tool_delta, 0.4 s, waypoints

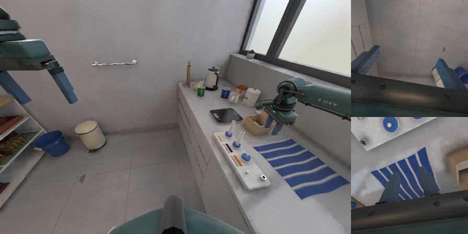R 448 383 396, 15 99 0, -2 0 100, 38. L -321 144 260, 0 100 0, -100 0 -1, 110. Base. Camera 605, 0 62 79, 100 0 0

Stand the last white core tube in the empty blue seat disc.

R407446523506481521500 L500500500
